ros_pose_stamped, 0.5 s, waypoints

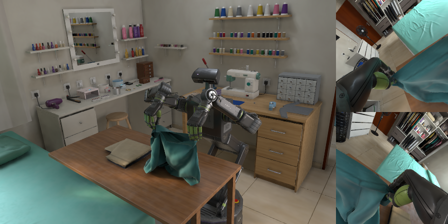R 583 -11 1079, 9 0 -100, 100 0 9, 1, tips 18 33 123, 21 51 126, 3 48 126, -13 47 121, -27 49 109. L 581 243 1080, 8 -1 -100, -100 0 -8, 0, tips 15 -42 125, 22 -53 126, 3 -48 124, -12 -47 122, -28 -49 109. Base. Camera 1557 911 1644, -72 -61 -34, -63 78 -5
right_pose: {position: {x: 0.5833, y: -0.0115, z: 1.0793}, orientation: {x: 0.707, y: 0.706, z: 0.031, w: 0.030}}
right_gripper: {position: 0.0010}
right_thumb: {thumb_x: 0.0175, thumb_y: 0.0333, thumb_z: 0.1233}
right_index: {index_x: 0.0215, index_y: 0.0511, index_z: 0.1259}
right_middle: {middle_x: 0.0032, middle_y: 0.0476, middle_z: 0.1262}
right_ring: {ring_x: -0.0125, ring_y: 0.0467, ring_z: 0.1214}
right_little: {little_x: -0.0272, little_y: 0.0489, little_z: 0.1093}
left_pose: {position: {x: 0.5813, y: 0.2429, z: 1.0801}, orientation: {x: -0.707, y: 0.707, z: -0.032, w: 0.026}}
left_gripper: {position: 0.0000}
left_thumb: {thumb_x: 0.0147, thumb_y: -0.0423, thumb_z: 0.1246}
left_index: {index_x: 0.0220, index_y: -0.0527, index_z: 0.1264}
left_middle: {middle_x: 0.0028, middle_y: -0.0478, middle_z: 0.1243}
left_ring: {ring_x: -0.0124, ring_y: -0.0465, ring_z: 0.1220}
left_little: {little_x: -0.0280, little_y: -0.0490, little_z: 0.1093}
base: {forward: 0.0000, left: 0.0000, turn_left: 0.000}

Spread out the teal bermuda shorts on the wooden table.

right_pose: {position: {x: 0.6091, y: -0.0102, z: 1.0341}, orientation: {x: 0.707, y: 0.706, z: 0.030, w: 0.032}}
right_gripper: {position: 0.0000}
right_thumb: {thumb_x: 0.0214, thumb_y: 0.0754, thumb_z: 0.0997}
right_index: {index_x: 0.0175, index_y: 0.0224, index_z: 0.1106}
right_middle: {middle_x: 0.0059, middle_y: 0.0334, middle_z: 0.1176}
right_ring: {ring_x: -0.0125, ring_y: 0.0468, ring_z: 0.1211}
right_little: {little_x: -0.0271, little_y: 0.0492, little_z: 0.1093}
left_pose: {position: {x: 0.6108, y: 0.2453, z: 1.0317}, orientation: {x: -0.707, y: 0.706, z: -0.031, w: 0.025}}
left_thumb: {thumb_x: 0.0217, thumb_y: -0.0877, thumb_z: 0.0955}
left_index: {index_x: 0.0179, index_y: -0.0242, index_z: 0.1115}
left_middle: {middle_x: 0.0049, middle_y: -0.0375, middle_z: 0.1179}
left_ring: {ring_x: -0.0124, ring_y: -0.0464, ring_z: 0.1221}
left_little: {little_x: -0.0279, little_y: -0.0490, little_z: 0.1093}
base: {forward: 0.0000, left: -0.0008, turn_left: -0.001}
